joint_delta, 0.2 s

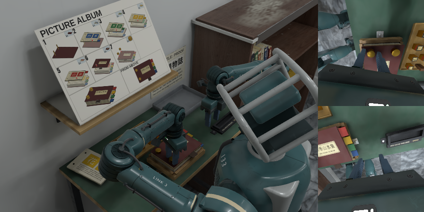R joints 111 73 -89 135 -71 100 -106, 297 -265 119, -1 0 -100, -17 -98 0, 46. L joints 108 9 -97 105 106 -82 -22, 346 -38 76, 0 1 -100, 90 -43 -1, 32. Torso joints 255. Base. Camera -75 708 970, 43 -67 -61, -84 -54 0

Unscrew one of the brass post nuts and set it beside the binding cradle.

R501500501500501501500500 L482502518501484481237500 B500500500
